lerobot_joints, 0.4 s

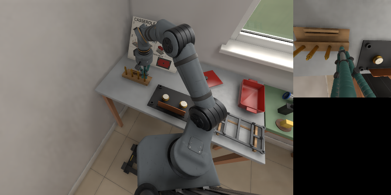R joints 31 -61 45 75 -19 71 -6, 582 137 875, 0 0 -100, 27 -96 0, 13. Torso joints 700. Base. Head -4 58. Camera 9 164 1519, 53 -4 -85, -7 -100 0
{"j1.pos": 31.4, "j2.pos": -60.9, "j3.pos": 44.7, "j4.pos": 75.4, "j5.pos": -19.4, "j6.pos": 70.5, "j7.pos": -5.7, "grip.pos": 10, "t1.pos": 699.9, "forward.pos": 0.0, "left.pos": 0.0, "turn_left.pos": 0.0, "pan.pos": -4.1, "tilt.pos": 58.1}

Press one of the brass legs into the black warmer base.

{"j1.pos": 29.1, "j2.pos": -58.1, "j3.pos": 40.2, "j4.pos": 74.0, "j5.pos": -21.9, "j6.pos": 77.6, "j7.pos": -8.9, "grip.pos": 0, "t1.pos": 699.9, "forward.pos": 0.0, "left.pos": 0.0, "turn_left.pos": 0.0, "pan.pos": -4.1, "tilt.pos": 58.1}
